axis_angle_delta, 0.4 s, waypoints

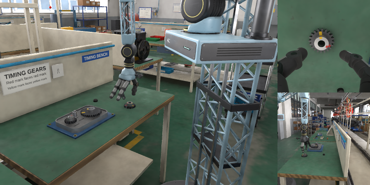R 300 -412 907, 1 0 -100, 78 63 1, 68, tips 0 -47 176, 30 125 157, 0 44 178, -30 122 159. Camera 496 895 1416, -18 -92 -35, -98 19 2

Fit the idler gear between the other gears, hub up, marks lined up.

position: -0.5 -0.2 -1.5; rotation: -0.80 0.57 0.20 0.3; thumb: 0.0 0.0 0.0; index: 0.0 0.1 0.0; ring: 0.0 0.2 -0.2
